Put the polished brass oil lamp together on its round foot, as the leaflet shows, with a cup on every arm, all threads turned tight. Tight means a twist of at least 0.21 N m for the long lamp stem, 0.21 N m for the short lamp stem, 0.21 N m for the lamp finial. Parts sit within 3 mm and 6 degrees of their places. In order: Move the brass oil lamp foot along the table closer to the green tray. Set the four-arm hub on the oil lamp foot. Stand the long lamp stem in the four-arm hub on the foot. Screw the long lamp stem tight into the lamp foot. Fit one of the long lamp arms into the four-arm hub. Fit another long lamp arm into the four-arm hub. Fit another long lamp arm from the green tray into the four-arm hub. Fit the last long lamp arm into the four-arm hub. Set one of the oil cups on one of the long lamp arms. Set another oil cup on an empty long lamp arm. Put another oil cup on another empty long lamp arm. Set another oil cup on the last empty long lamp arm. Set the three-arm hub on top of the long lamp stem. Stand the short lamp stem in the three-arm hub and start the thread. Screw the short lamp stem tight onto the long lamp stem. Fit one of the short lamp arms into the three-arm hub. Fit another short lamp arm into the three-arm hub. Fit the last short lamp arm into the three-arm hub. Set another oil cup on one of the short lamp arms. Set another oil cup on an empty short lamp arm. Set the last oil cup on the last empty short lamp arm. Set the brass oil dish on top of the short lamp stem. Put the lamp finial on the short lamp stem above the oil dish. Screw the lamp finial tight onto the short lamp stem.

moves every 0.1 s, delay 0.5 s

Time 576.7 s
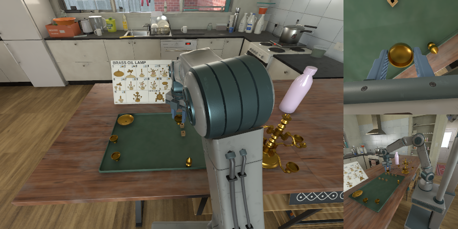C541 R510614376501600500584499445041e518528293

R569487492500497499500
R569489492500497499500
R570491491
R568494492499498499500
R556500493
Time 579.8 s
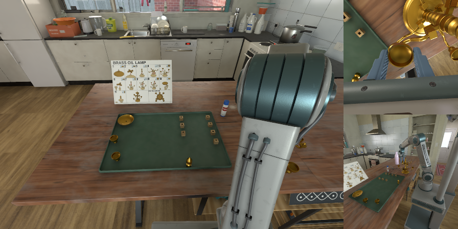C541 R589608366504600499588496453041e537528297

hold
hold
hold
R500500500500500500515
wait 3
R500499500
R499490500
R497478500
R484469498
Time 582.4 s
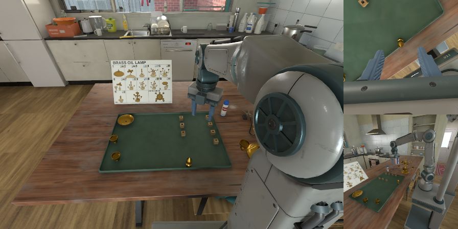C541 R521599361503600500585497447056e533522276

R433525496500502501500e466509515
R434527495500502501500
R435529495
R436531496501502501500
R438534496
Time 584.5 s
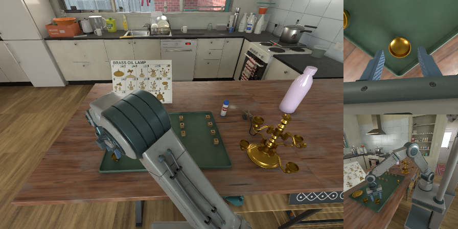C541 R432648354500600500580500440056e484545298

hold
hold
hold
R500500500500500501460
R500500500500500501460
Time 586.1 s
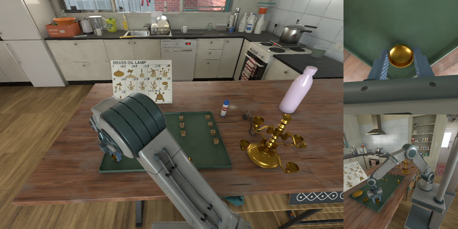C541 R432656354500600500580500440040e482548301

R522457498500501500500
R539453496500502500500
R551455496
R558461496500502500500
R562468495500502500500
R564472495500502500500
R566474495500502500500
R567477495500502499500
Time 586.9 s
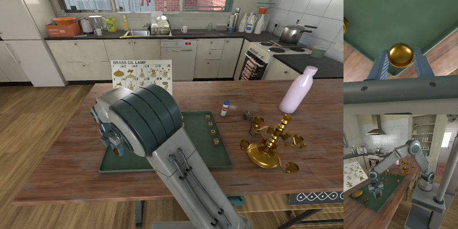C541 R440642354500600500579501439040e491540296

R567479495500502499500
R568480494500502499500
R568481494500502500500
R568483495500502500500
R569484495500503500500
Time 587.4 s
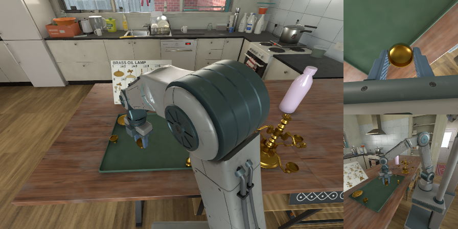C541 R473624351498600501577502436040e518525283

R569485495
R569485495500502499500
R569487494500502499500e522501481
R569487495500502500500e520501483
R570488495500502500500
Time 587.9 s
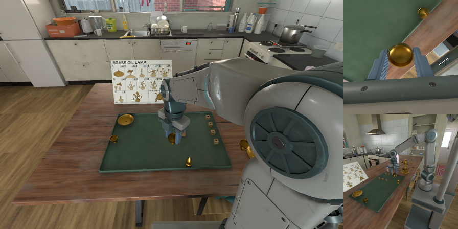C541 R506615349498600502575502434040e536522270

R570488495501503499500
R569490495
R570490495500502499500
R570491495500502500500
R570491495500503500500
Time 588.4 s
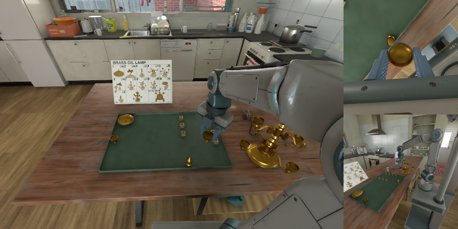C541 R540608346498600502573503431040e546522261

R570492494
R570493495500502499500
R570494496501502499500
R570495495501502499500
R568498495500502499500e507517565
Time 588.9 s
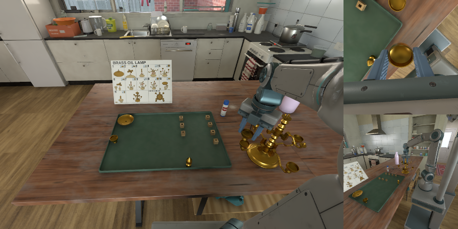C541 R571604344498600503570504429040e546522261

R556502496500502499500e515517551
R541505497e517514534
R521504498
hold
R500500500
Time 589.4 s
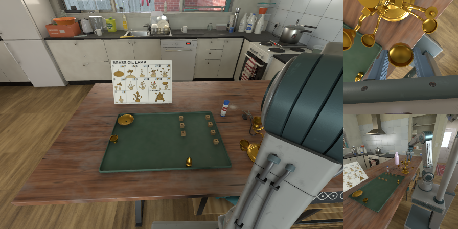C541 R606600341497600504567505426040e540524286

hold
hold
R499500500
R497502500
R497503499
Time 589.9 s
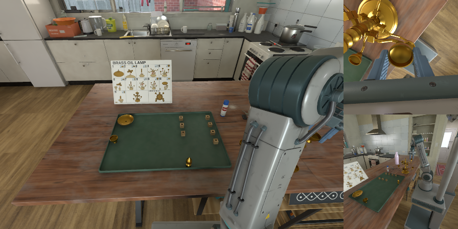C541 R624602340498600504566504425040e546530302

R497504498
R498505499
R499506500
R500506500
R500506500
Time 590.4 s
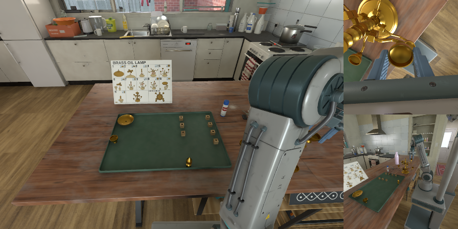C541 R623602340498600504566504425040e545530301

R500505500
R500505500
R500505500
R500506500
R500505500
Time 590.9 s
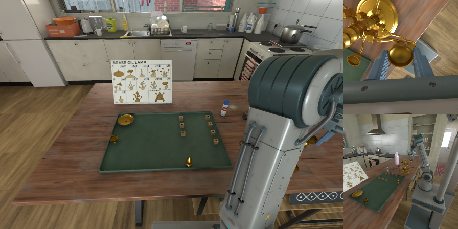C541 R622605339498600504566504425040e545530301

hold
hold
R500500500
hold
hold
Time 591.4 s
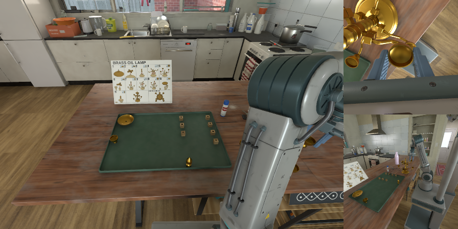C541 R622608340498600504566504425040e545530302

hold
R500500500
hold
hold
hold
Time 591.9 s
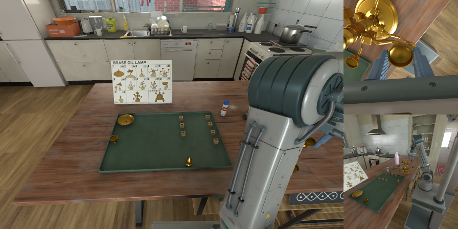C541 R622608339498600504566504425040e545530302

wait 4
R500500500500500500516
hold
hold
hold
R500499500
R499490500
R496479501
R484471504
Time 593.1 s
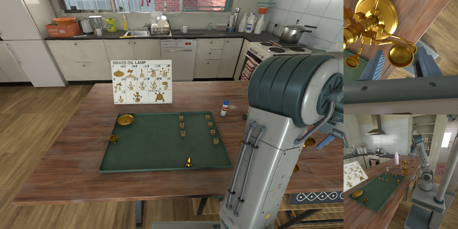C541 R622608339498600504566504425056e545530302

R468470507500499500500
R451475510
R440482512
R435491514499499500500
R434496514
R433500514499498501500
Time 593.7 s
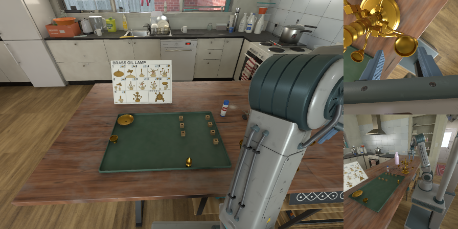C541 R618599340498600504566504425056e544528298

R433502514
R433505515
R433506515500499500500
R433507514
R434508514499499500500
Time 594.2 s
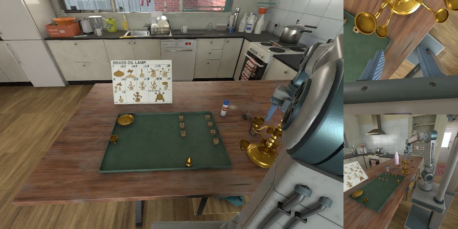C541 R588593347499600503568503426056e540522274

R434510514499499501500
R434511515
R434512514500499501500
R434513514500498500500
R434514514
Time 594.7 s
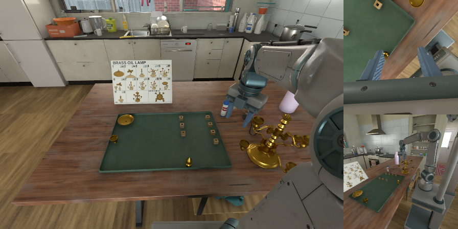C541 R555595354499600503569502428056e543522266

R435514514
R435515514500499501500e465507522
R435516514
R435517514500498500500
R437518514
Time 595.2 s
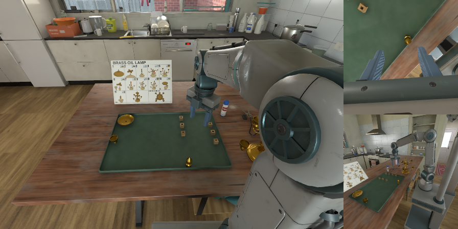C541 R519602361500600501571501429056e532522276

R437519514500499500500
R436521514500499500500
R437522513
R437523513500499501500
R438524513500499501500
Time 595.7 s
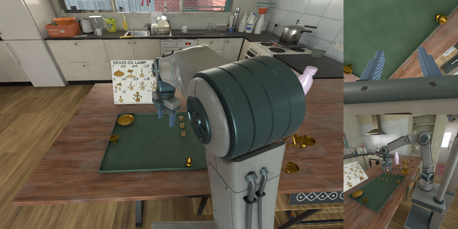C541 R489609367500600501572501431056e518526285

R440526514500498500500
R441529514
R442532513
R445537512500499501500
R451541511
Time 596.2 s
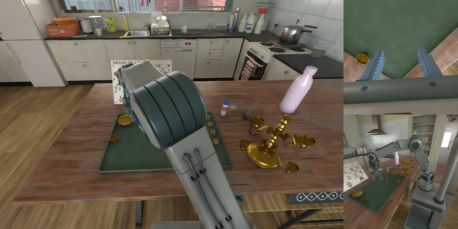C541 R455621374500600500573500432056e494539299

R465540509e475539515
R480534506
R492520503
hold
R501500501
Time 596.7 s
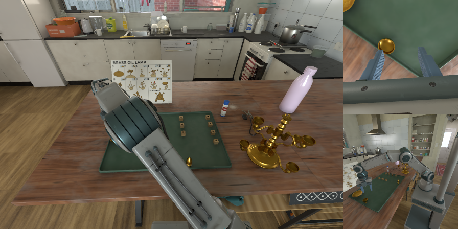C541 R429636379500600500575499433056e479555308

hold
hold
hold
R501508501
R502516501
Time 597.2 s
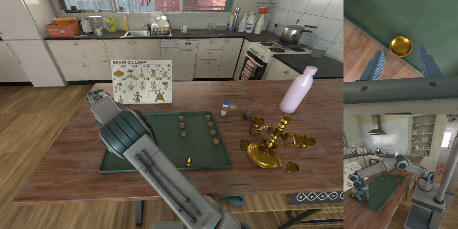C541 R421648381500600500575500433056e471567313

R502521501500500499500
R501518501
R500511500
R500505500
hold
R501500500500500500460
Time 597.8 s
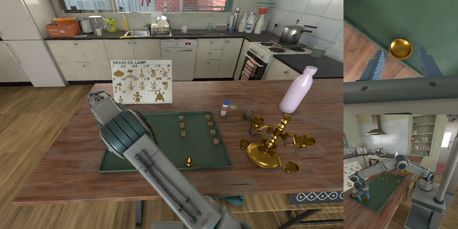C541 R421652382500600500575500433056e471569313

R500499500500500500460
R500499500500500500460
R500499500500500500490
R501500500500500500490
R501500500500500500490
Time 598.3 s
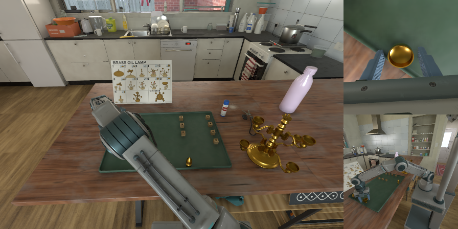C541 R421656382501600500575500433056e470570314

hold
R500499500
hold
hold
hold
hold
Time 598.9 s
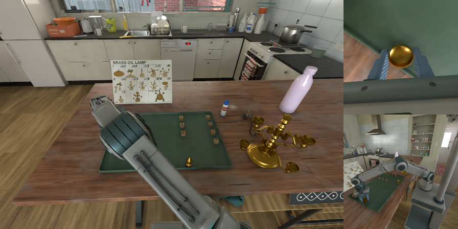C541 R421656382501600500575500433040e470570314

R503486500
R509471500
R524457500
R540454500
R553457500500499501500
R560463500
R563469500
R565472500
R566476500499499500500
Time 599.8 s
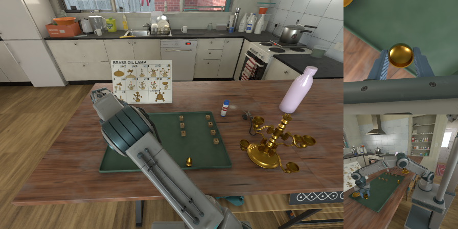C541 R430642382500600500575500433040e477560311

R567478500e531476489
R568480500
R568481500
R569482500
R569483500499499500500
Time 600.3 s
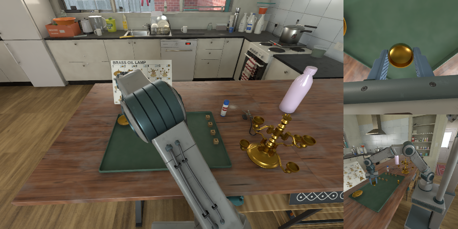C541 R457627382499600500575501434040e491544306

R568484500
R568485501
R569486500
R569487500499499500500
R569488500
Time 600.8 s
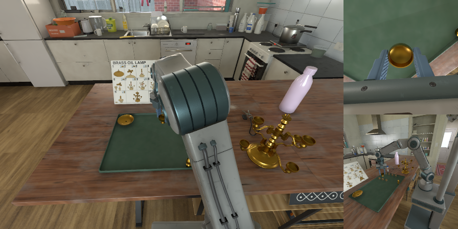C541 R491618382499600500576501435040e507534301

R569489500
R569489500
R570489500500500500500
R570490500500499500500e515505514
R569491500
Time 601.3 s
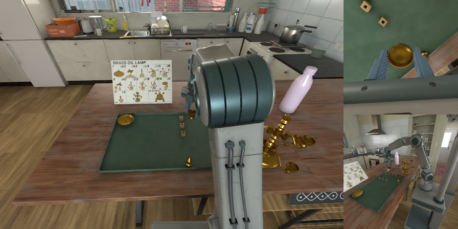C541 R529611383498600498577500436040e522529299

R569491500
R570492500500500500500
R570493500
R569494500499499500500
R569495500
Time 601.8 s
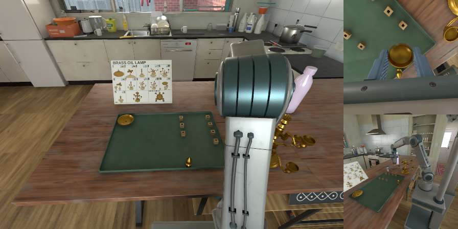C541 R564605383498600498578501437040e531531304

R570496500
R570497500500499500500
R567498500
R556503500
R541505500
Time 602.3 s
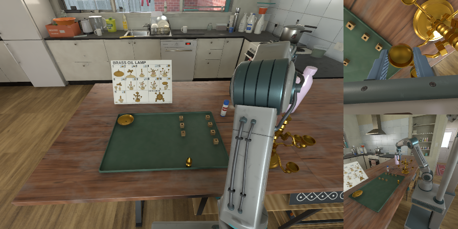C541 R595602383497600497578500438040e542536314

R521504500
R507501500
hold
hold
hold
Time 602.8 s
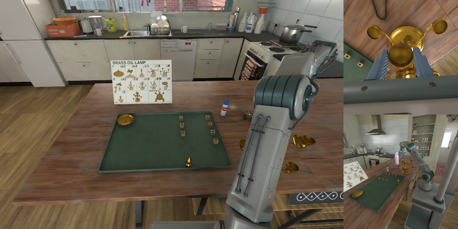C541 R628602383497600497579501438040e565550325

R499500499
R497500497
R496500496
R496500496
R497502497
R499504498
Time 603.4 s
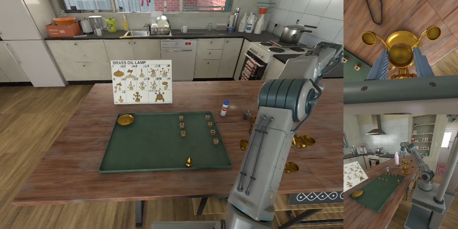C541 R630603383497600497579500438040e567551326

R499505498e496501503
R500505499e497502504
R499506500e498501503
R499507500
R500507499
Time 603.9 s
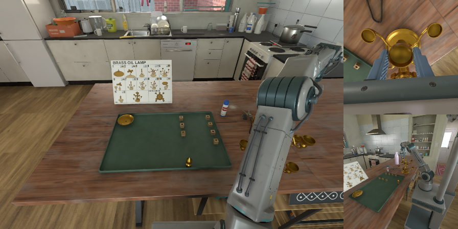C541 R628604382497600497579500438040e565549325

R500505499
R500504499
hold
R499502500
hold
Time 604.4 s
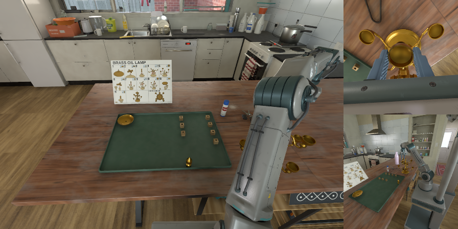C541 R628607381497600497579500438040e564550325

hold
R500499500
hold
R500500500
hold
R500500500500500500516
hold
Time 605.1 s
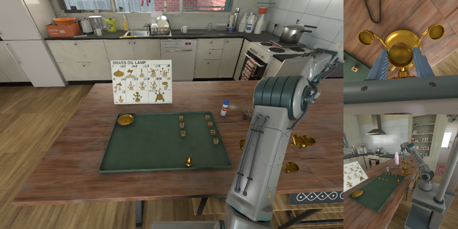C541 R628608381497600497579500438040e564550326

hold
R499491499
R497479500
R484470502499502501500
R467469506498506501540
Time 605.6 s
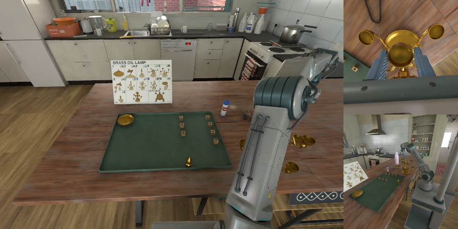C541 R628608381497600497579500438056e564550326

R448474510497509502540
R435481512497511503539
R430491513497512504500
R428496514496512504500
R428500514496512504500
